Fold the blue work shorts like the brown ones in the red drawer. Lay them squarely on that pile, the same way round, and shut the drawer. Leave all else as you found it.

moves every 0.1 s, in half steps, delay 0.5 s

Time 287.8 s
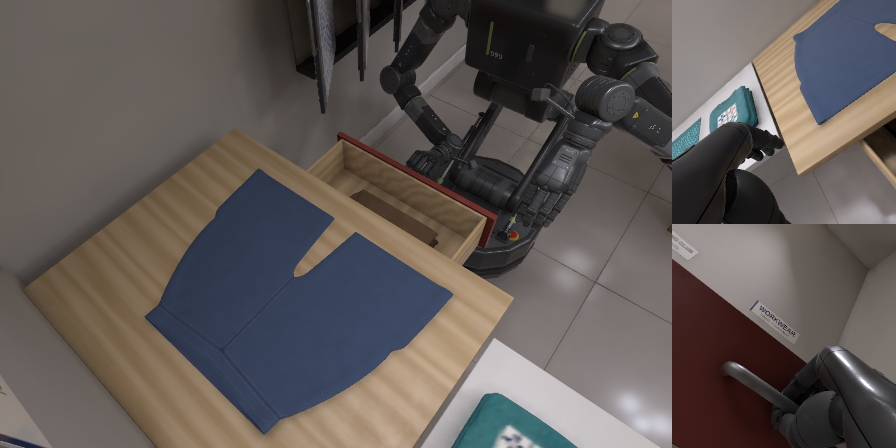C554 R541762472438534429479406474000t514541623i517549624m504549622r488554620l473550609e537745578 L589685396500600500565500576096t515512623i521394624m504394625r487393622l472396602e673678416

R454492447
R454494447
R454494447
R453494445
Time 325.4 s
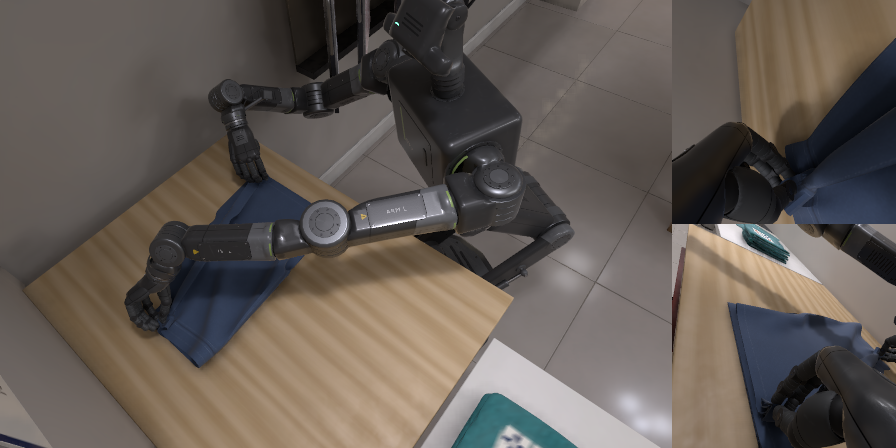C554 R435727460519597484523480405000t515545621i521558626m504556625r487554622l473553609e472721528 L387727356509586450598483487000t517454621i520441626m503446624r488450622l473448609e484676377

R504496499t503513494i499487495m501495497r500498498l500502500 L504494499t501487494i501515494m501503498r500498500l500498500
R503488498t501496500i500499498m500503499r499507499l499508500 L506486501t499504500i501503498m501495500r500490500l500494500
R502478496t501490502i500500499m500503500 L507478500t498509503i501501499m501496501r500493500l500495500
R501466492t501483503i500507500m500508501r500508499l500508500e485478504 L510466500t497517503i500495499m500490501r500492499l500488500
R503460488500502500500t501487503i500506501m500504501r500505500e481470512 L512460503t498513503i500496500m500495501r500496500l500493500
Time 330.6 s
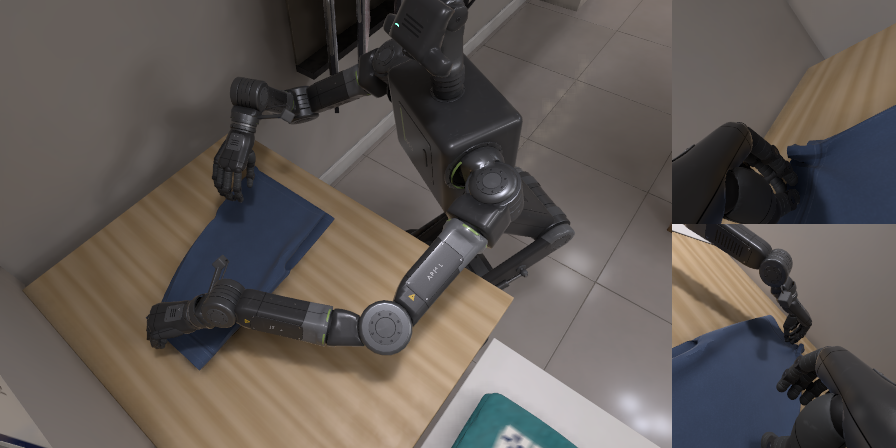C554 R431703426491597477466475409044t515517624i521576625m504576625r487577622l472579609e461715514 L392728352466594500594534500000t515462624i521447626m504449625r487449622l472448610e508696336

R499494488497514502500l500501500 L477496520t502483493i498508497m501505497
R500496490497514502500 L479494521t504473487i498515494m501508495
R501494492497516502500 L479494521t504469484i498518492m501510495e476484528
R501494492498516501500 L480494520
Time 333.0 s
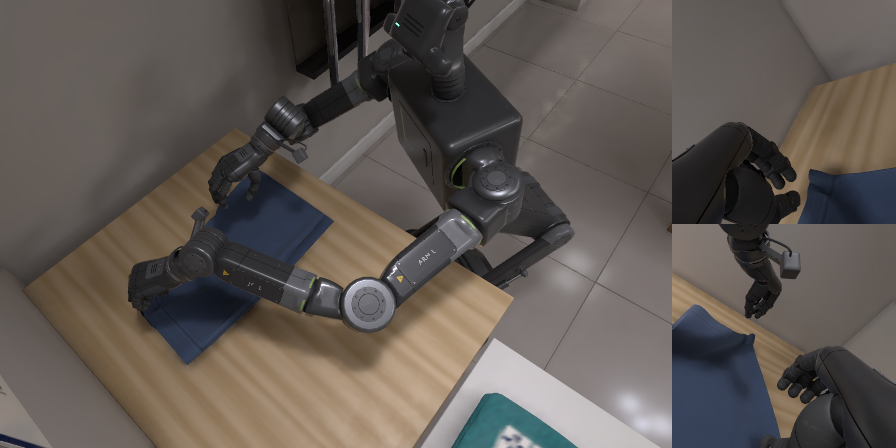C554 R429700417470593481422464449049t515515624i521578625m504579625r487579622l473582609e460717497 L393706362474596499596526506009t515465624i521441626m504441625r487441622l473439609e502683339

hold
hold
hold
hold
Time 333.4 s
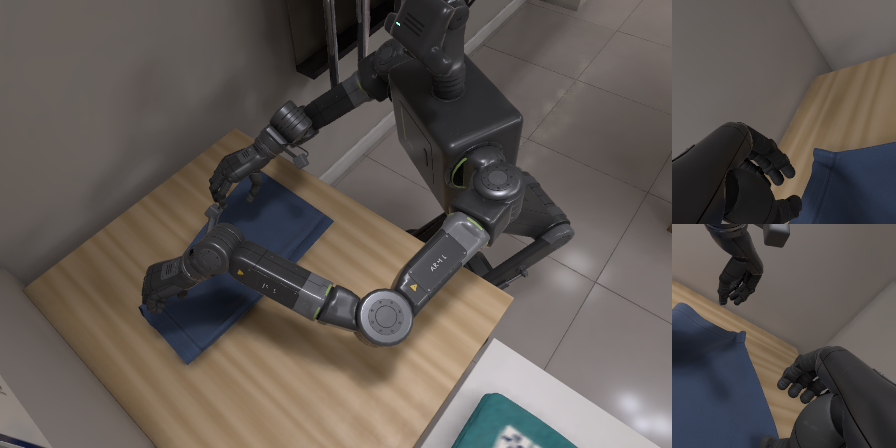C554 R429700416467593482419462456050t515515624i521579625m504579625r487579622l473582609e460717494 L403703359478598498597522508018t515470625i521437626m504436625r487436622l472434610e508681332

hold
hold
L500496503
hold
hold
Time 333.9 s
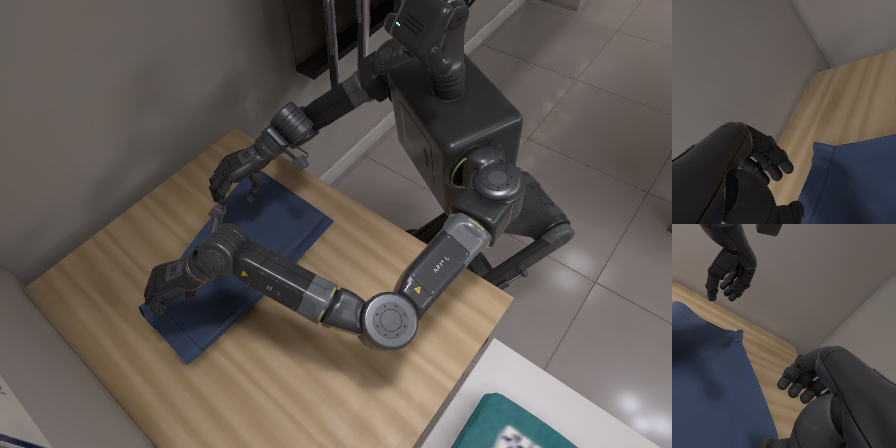C554 R429700416466593483418462457050t515514624i521579625m504579625r487579622l473582609e460717494 L405703358479598498597521508029t515475624i521431626m504431625r487430622l472428610e509681331

hold
L520494503501504504500t500501500i500499500
L540488502502508509500t500502500i500498500m500498500r500499500l500499500
L566482500503514513500
L581476501503520518500i500498500r500498500l500498500
L591474500505522519500t500501500m500499500
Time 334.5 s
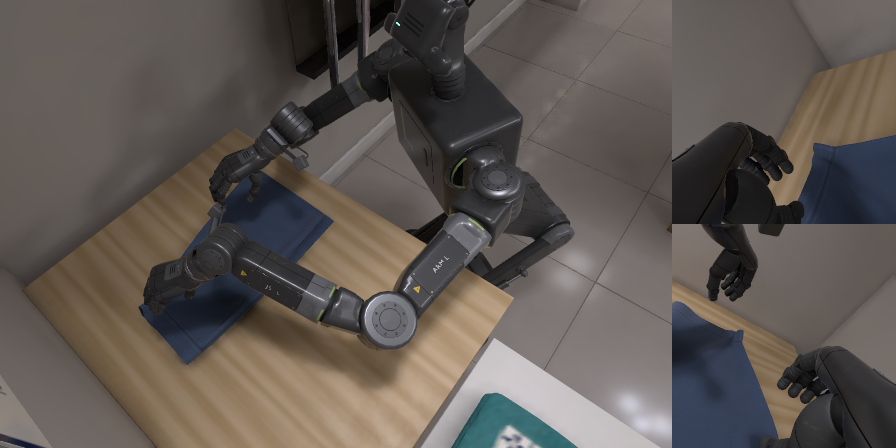C554 R429700416466593483418462457050t515514624i521579625m504579625r487579622l473582609e460717494 L405702358479598498597521508029t515475624i521431626m504431625r487430622l472428610e509681331

L594474501505524519500t500502500i500498500m500498500r500498500l500498500e597508445
L592476502505524519500e597500453
L590476502505524519500t500502500l500498500
L591474503506524518500i500499500m500499500r500499500
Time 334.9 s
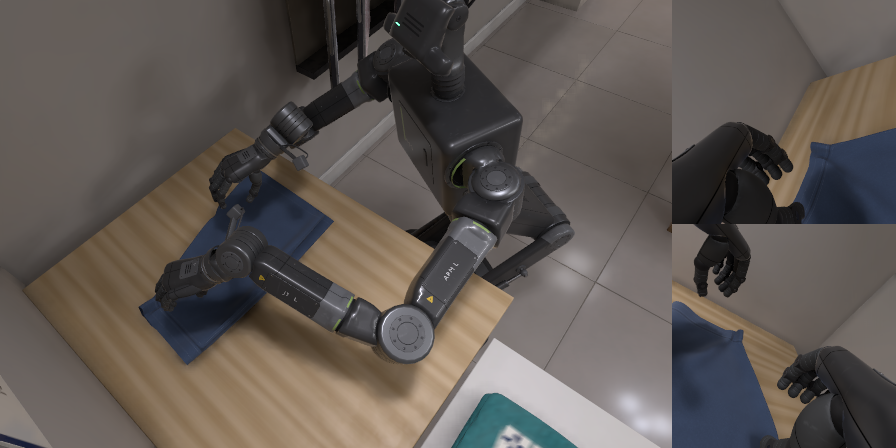C554 R429700417466593483418462457050t515514624i521579625m504579625r487579622l473582609e460717494 L413700359473596501596527502033t515477624i521429626m504429625r487429622l472427610e515683326

R501498502 L592474502506524518500t501502500i500498500m500498500r500498500l500498500
L591474503505524519500
L590476502505522519500t500502500r500498500l500498500
L590476502505524519500i500499500m500499500
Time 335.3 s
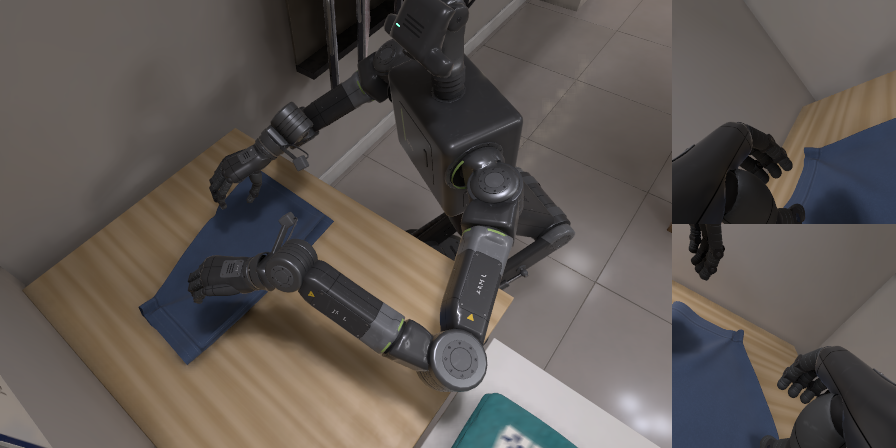C554 R429700416466593483418462457050t515514624i521579625m504579625r487579622l473582609e459717494 L433695359459591510590542486036t514479624i521427626m504427625r487427622l472425610e539685313

L587476501505524519500t500502500i500499500m500499500r500499500l500498500
L580476502505522519500m500499500r500499500
L570478502505518516500i500499500m500499500
L553482500504514512500
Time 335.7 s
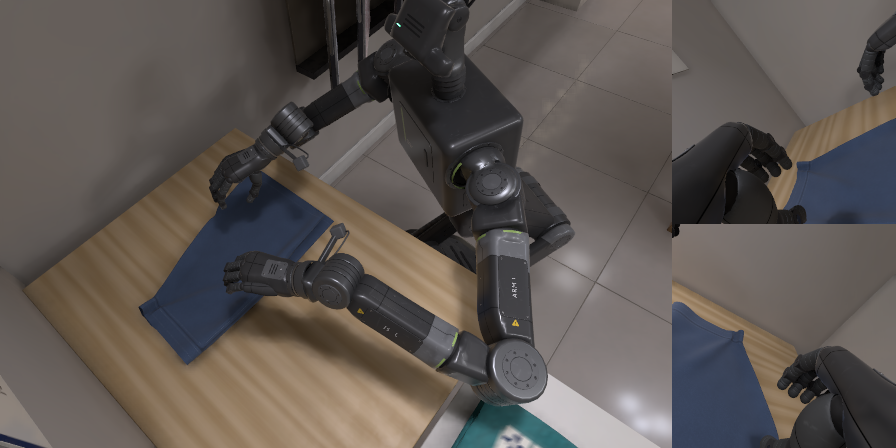C554 R429700416466593483418462457050t515514624i521579625m504579625r487579622l473582609e459717494 L448690359451585519582553476040t515480624i521426626m504425625r487425622l472423610e555684309

L538488501503510508500
L518492501501506504500
hold
hold
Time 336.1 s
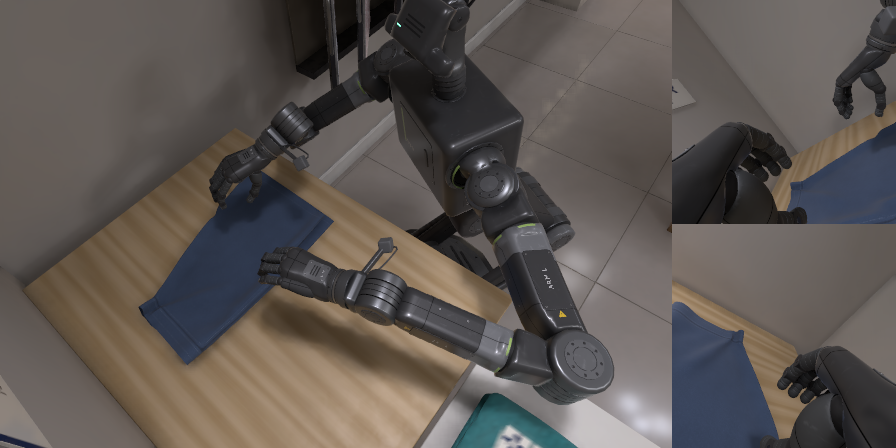C554 R429700416466593483418462457050t515514624i521579625m504579625r487579622l473582609e460717494 L466686360443577530568564465043t515482624i521425626m504424625r487424622l472421610e581675309

hold
hold
B498499502
B493497505
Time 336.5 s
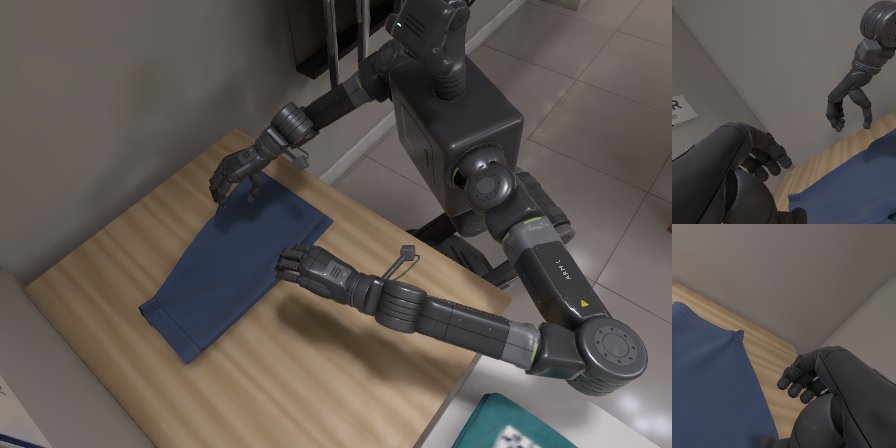C554 R429700416466593483418462457050t515514624i521579625m504579625r487579622l473582609e460717494 L471684360442574533564567463043t515482624i521424626m504424625r487424622l472421610e587672311

B484494511
B475490517
L508494507 B467486523
B460482528
B453479533
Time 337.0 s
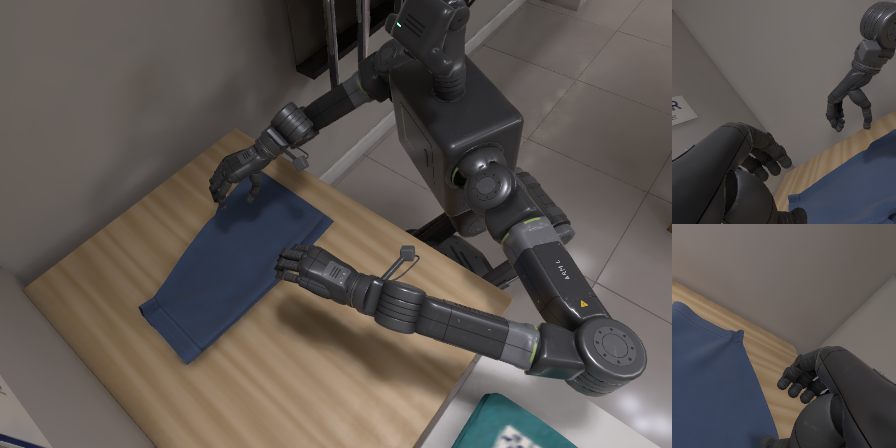C554 R429700416467593483418463457050t515514624i521579625m504579625r487579622l473582609e460717494 L471684359442574533564567463043t515482624i521424626m504424625r487424622l472421610e588672312

B446477538
B442475541
B438473543
B435470546
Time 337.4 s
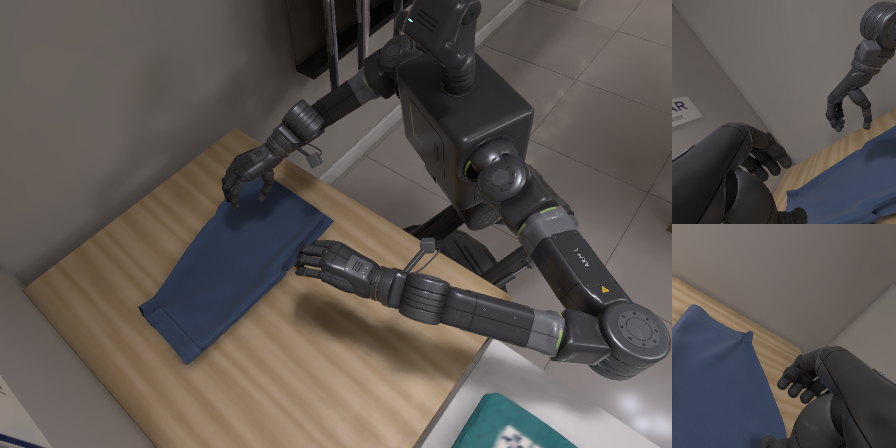C554 R438700417467593482420462453050t515514624i521579625m504579625r487579622l473582609e465717496 L482684362440574531566567466043t515482624i521424626m504424625r487424622l472421610e601672319

B433469548
B433469548
B433470547
B434471546
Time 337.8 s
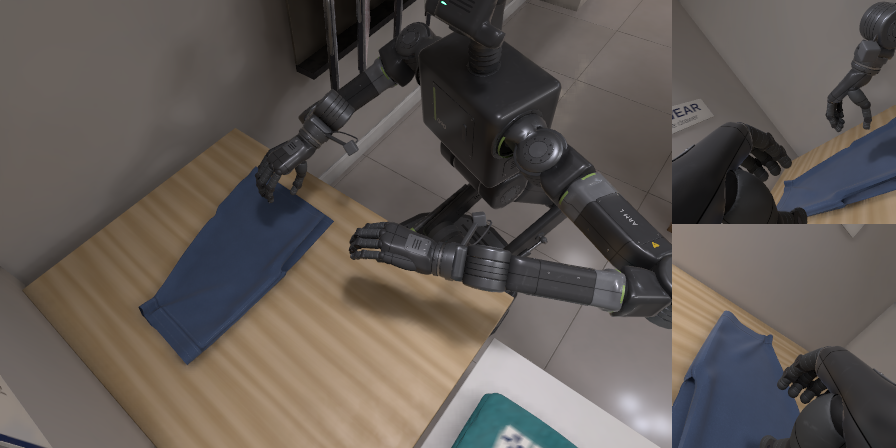C554 R462700421469593478426462444050t515514624i521579625m504579625r487579622l473582609e480717504 L512684372437574524569567474043t515482624i521424626m504424625r487424622l472421610e639672347

B436472545
B441474542
B446476538
B451478534
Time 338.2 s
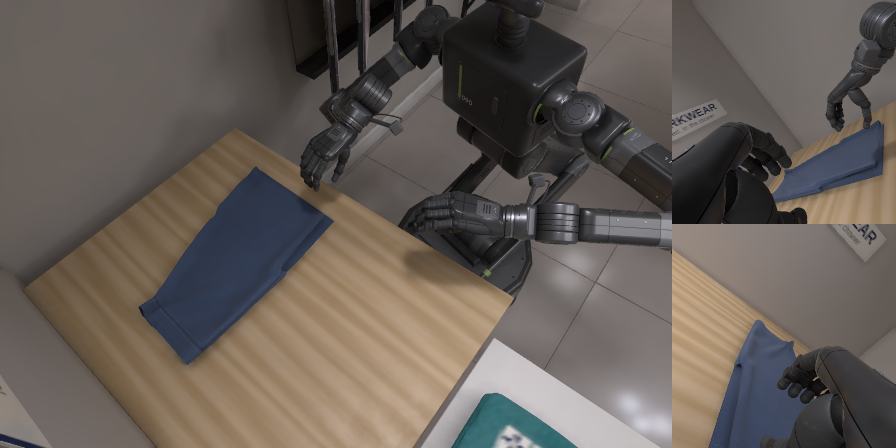C554 R484700429472593474433462436050t515514624i521579625m504579625r487579622l473582609e491717512 L540684386435574516572567482043t515482624i521424626m504424625r487424622l472421610e665672371

B457481530
B465485525
B473489519
B481492513
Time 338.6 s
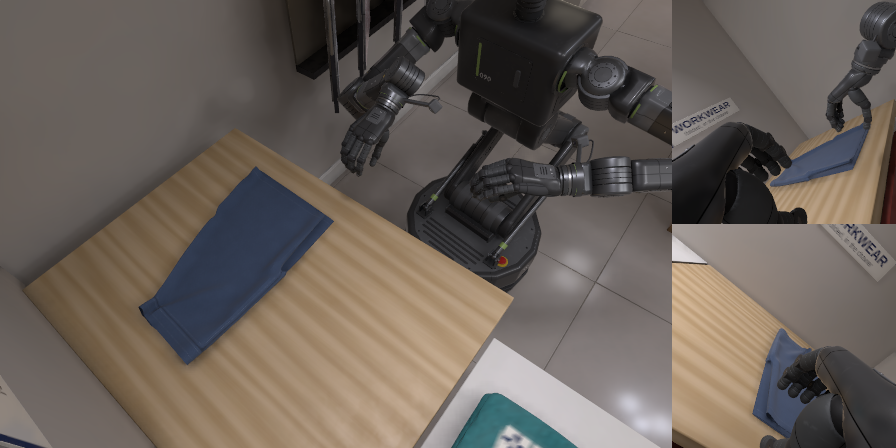C554 R507700440476593471442462428050t515514624i521579625m504579625r487579622l473582609e504717522 L568684404433574507574567492043t515482624i521424626m504424625r487424622l472421610e694672406

B489496507
hold
hold
hold
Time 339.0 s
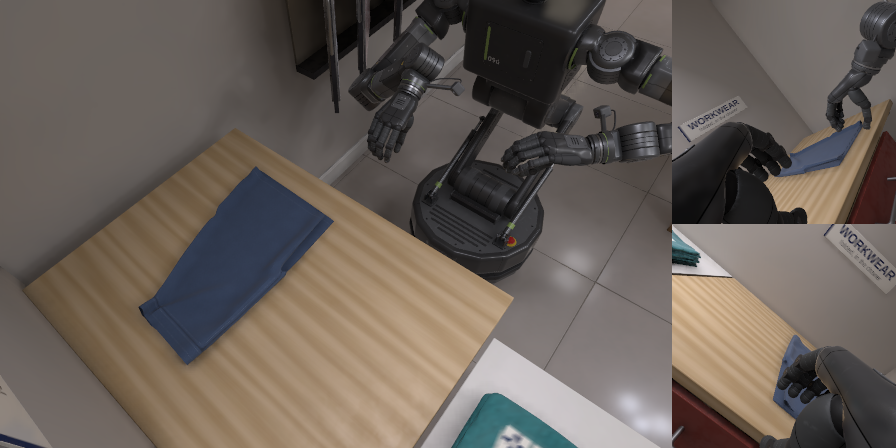C554 R523700450479592469449462423050t515514624i521579625m504579625r487579622l473582609e512717532 L587684421433574501574567499043t515482624i521424626m504424625r487424622l472421610e713672435

hold
hold
hold
hold
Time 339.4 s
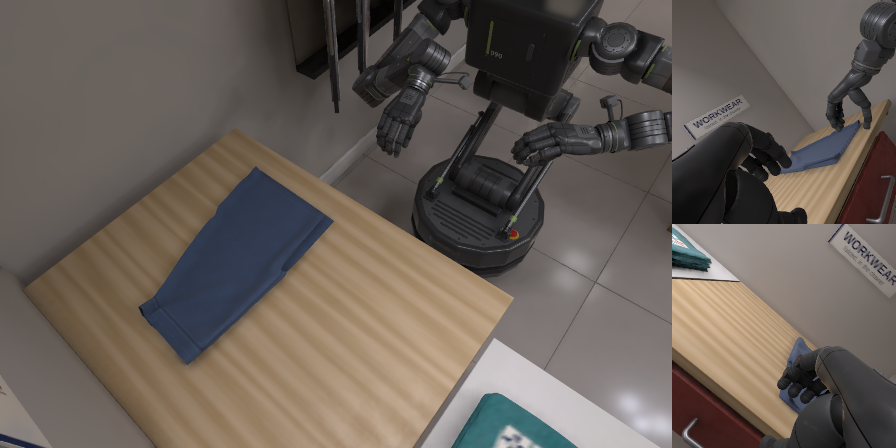C554 R526700452479593468451462422050t515514624i521579625m504579625r487579622l473582609e514717534 L591684424433574500574567500043t515482624i521424626m504424625r487424622l472421610e715672439

hold
R501508504497500502500 L500498503500502500500
R505518509494502505500 L499496506500504503500
R507532515488502507500 L500496507500506503500
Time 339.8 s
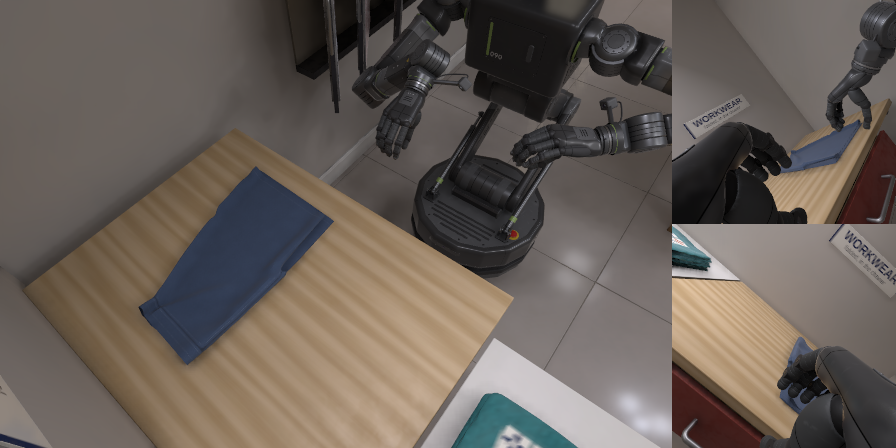C554 R526700451479593468451462422050t515514624i521579625m504579625r487579622l473582609e513717534 L590684423433574500574567500043t515482624i521424626m504424625r487424622l472421610e715672439

R508538517485504509500 L502496509501506504500
R508546517485504509500 L502496509501508504500
R507546515485504509500 L499496508501508504500
R505546514483504511500 L499498508500508503500
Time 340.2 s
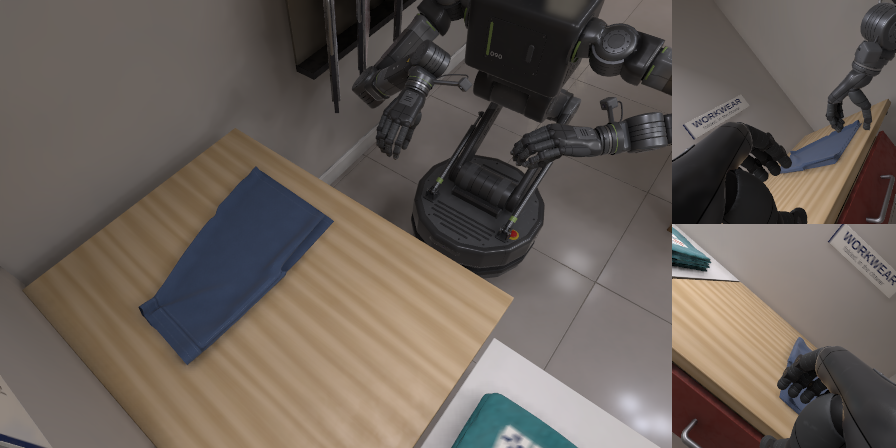C554 R526701452478592467451461422050t515514624i521579625m504579625r487579622l473582609e513718534 L591684423433574500574567499043t515482624i521424626m504424625r487424622l472421610e715672439

R505546514483504511500 L500498510502508503500
R507546512483504511500e513528553 L502496509501510504500
R504546512484504512500 L500496507501510504500
R503548510484504512500 L500496507501508504500
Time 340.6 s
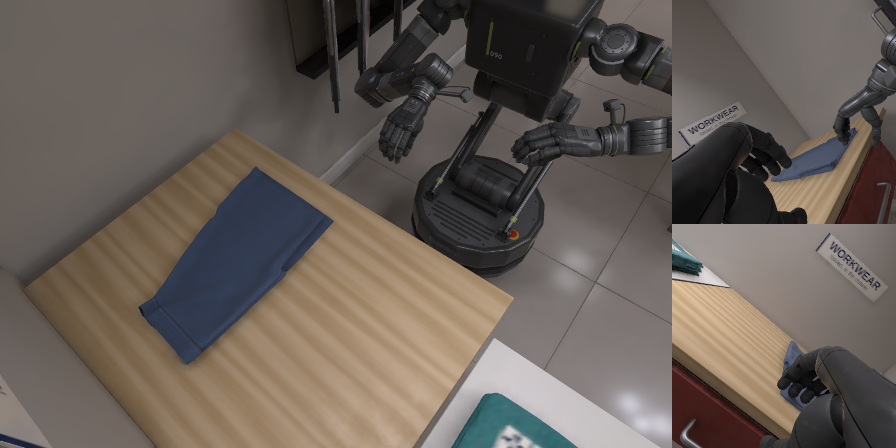C554 R528710454471586458452449428050t515514624i521579625m504579625r487579622l473582609e516727545 L591684425431572505572570496043t515482624i521424626m504424625r487424622l472421610e715672439

R502548509485504509500 L500498510501508504500
R500548507485504509500 L500496510501508504500
R502546506483504511500i500499500 L499496508501510504500
R501546504484502512500 L500496507501508504500
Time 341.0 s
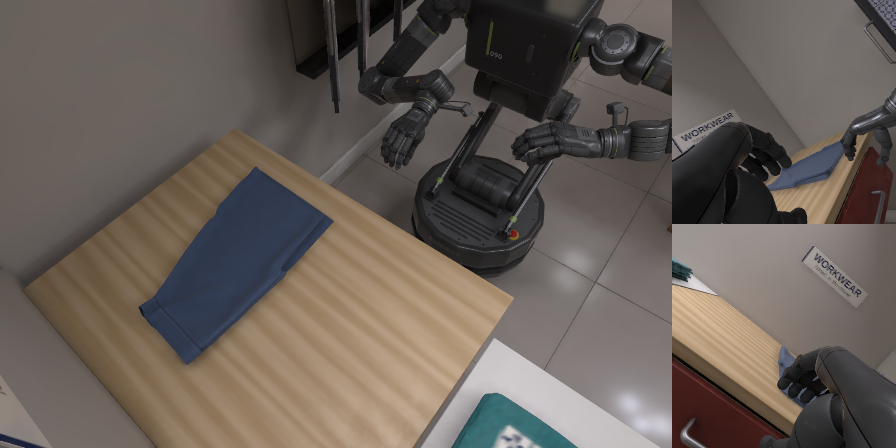C554 R528719456463578450454438436050t515514624i521579625m504579625r487579622l473582609e519733556 L591683426429570509569571492043t515482624i521424626m504424625r487424622l472421610e715673439

R498548504484502512500t500501500i499500500l500499500e516512531 L500496507501508504500
R495550504486504511500i499500500e515510526 L500496510500508503500
R497550502486504511500r500499500e519512521 L499498508501510502500e494520495
R498550501484502512500i500499500m500499500e521514517 L500498507501508504500
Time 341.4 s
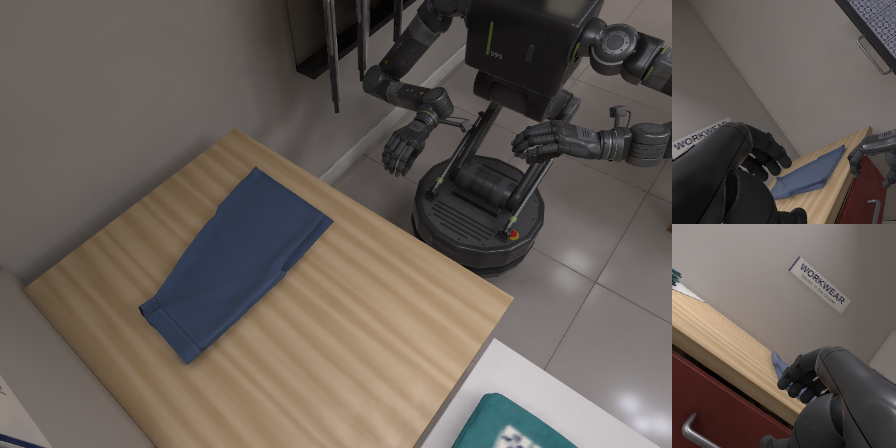C554 R529729457456570443458428445050t515514624i521579625m504579625r487579622l473582609e523738565 L591683428428568514567574489043t515482624i521424626m504424625r487424622l472421610e715673438

R497550500484502512500i501500500l500499500e520514513 L502500506502508503500
R494548499484502512500t501505500i500498500e518512507 L500494507501508504500
R493546500484504512500t500501500i500499500m500499500e517510499 L499496508501508504500
R494546499484504512500t500504500i500498500m500498500 L499498508501508504500
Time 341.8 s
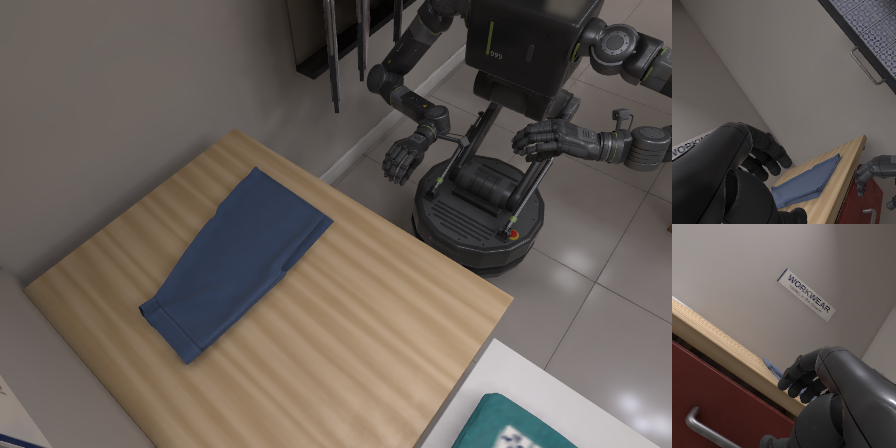C554 R528738457450560438463420453049t515515624i521579625m504579625r487579622l473581609e527740570 L591682429427566518564575485043t515482624i521424626m504424625r487424622l472421610e714675438

R494542495486502511500t500499500r500499500l500499500 L500498507501510504500
R489538489489502509500 L500496507501510504500e492524496
R481536482492500506500t500500501i500499500m500499500r500498500l500498500 L499498508501508504500
R472532471492500506500t500504500i500499500 L499496508500508503500e489526496
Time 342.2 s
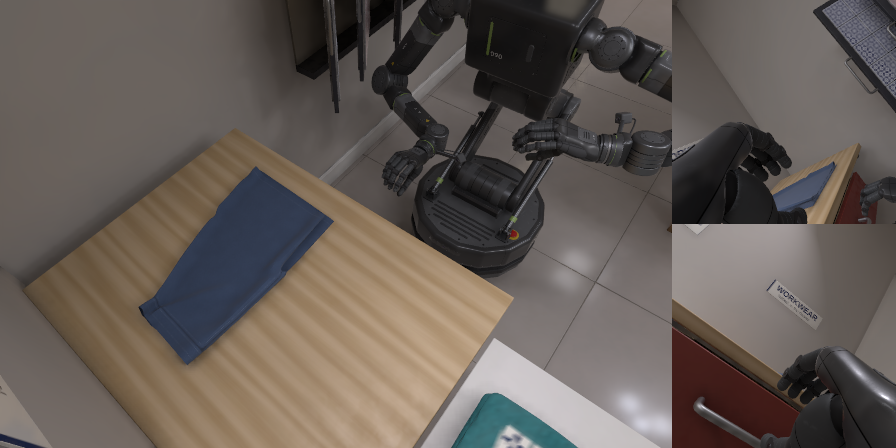C554 R527746457445550433469413462046t515517624i521578625m504578625r487578622l473580609e530742572 L592682430426564523561577483043t515482624i521424626m504424625r487424622l472421610e713677437

R468528464494500505500t500502500i500498500m500499500r500498500 L499496508501508504500
R468520462495500504500i500499500 L499498508501508504500
R466514463i500499500m500499500l500499500 L500498507501508504500e492526499
R469508466 L500496507500508503500
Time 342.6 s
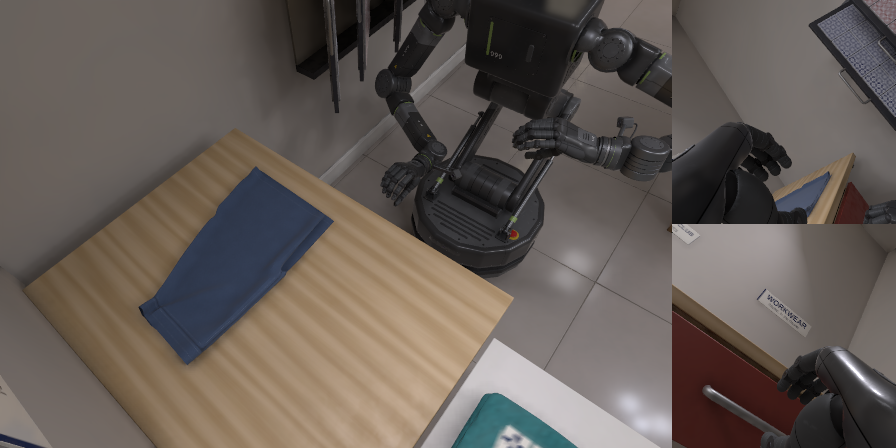C554 R525755455440539430475408470045t515517624i521576625m504576625r487578622l473579609e533744570 L592682432426561528558579479043t515482624i521424626m504424625r487424622l472421610e712681436

R472504471 L500496507501508502500e488528497
R480500477 L500496507501506502500e492522499
R483500485 L499498506501504502500e493520500
R491498492 Le494510499
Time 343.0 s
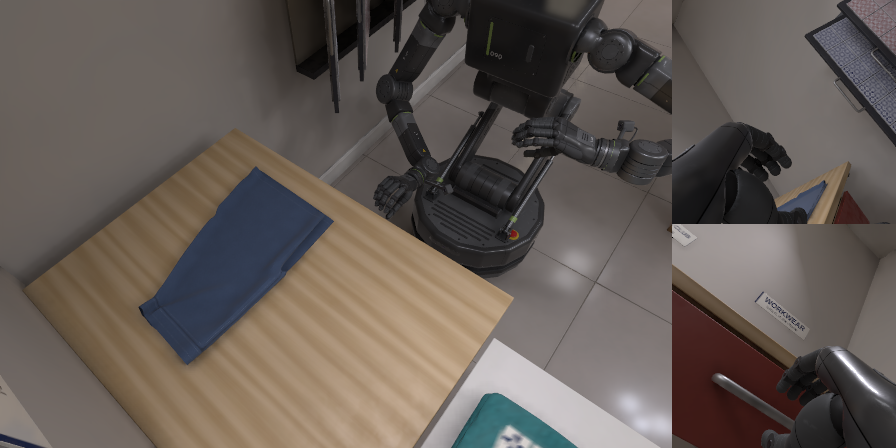C554 R518760446439534428478406474041t515519624i521575625m504575625r487576622l473578609e533743560 L592682433426559532554581476043t515482624i521424626m504424625r487424622l472421610e709687436

hold
hold
Rt500503500i500498500m500497500r500497500l500498500
Rt500505500i500496500m500495500r500495500l500496500
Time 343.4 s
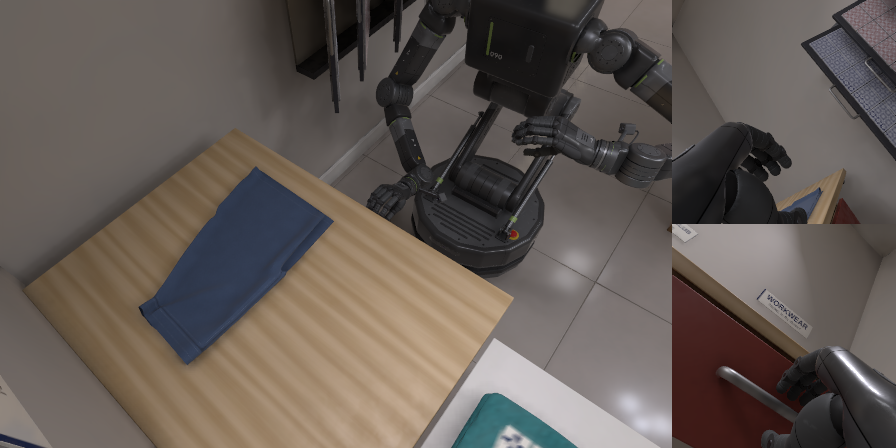C554 R514761441439534428478406474041t515519624i521575625m504575625r487576622l473577609e533742555 L592682434427558536552582475043t515482624i521424626m504424625r487424622l472421610e707692435

Ri500496500m500495500r500495500l500496500
Rt500505500i500496500m500495500r500495500l500496500
Rt500504500i500496500m500495500r500495500l500496500
Rt500504500i500496500m500495500r500495500l500496500
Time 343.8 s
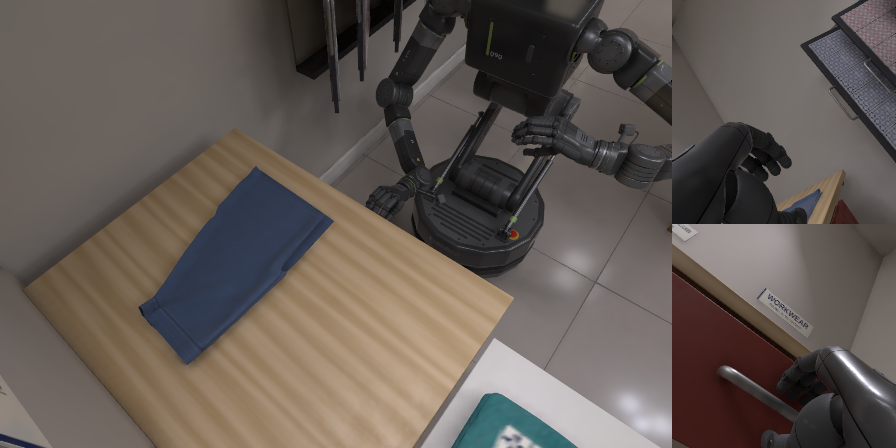C554 R514761441439535428478406474041t515519624i521575625m504575625r487575622l473577609e533742555 L592682434427557536552582475043t515482624i521424626m504424625r487424622l472421610e707692435

Rt500504500i500496500m500495500r500495500l499495500
Rt500505500i500496500m500495500r500495500l499495500
Rt500505500i500496500m500495500r500495500l500495500
Rt500505500i500496500m500495500r500495500l500494500
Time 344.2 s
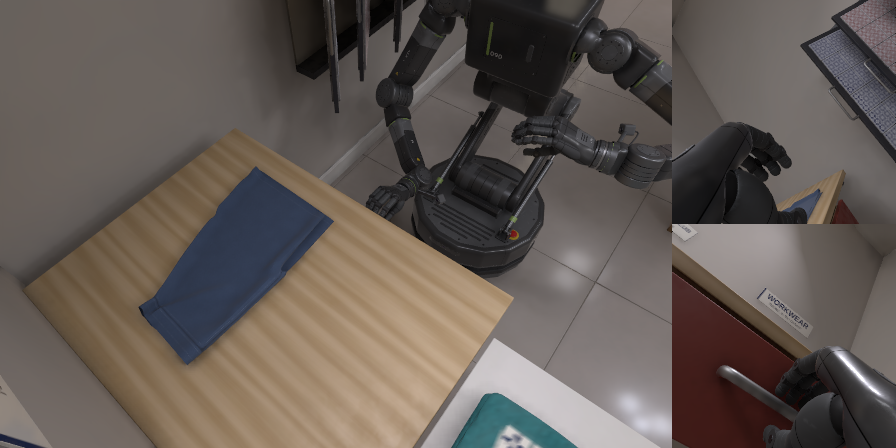C554 R514761441439535428478406474030t515525625i521570625m504568625r487569622l473572609e533742555 L592682434427557536552582475043t515482624i521424626m504424625r487424622l472421610e707692435

Rt500505500i500496500m500495500r500495500l500494500
Rt500505500i500496500m500495500r500494500l500495500
Rt500505500i500496500m500495500r500494500l500494500
Rt500505500i500496500m500494500r500500499l500494500
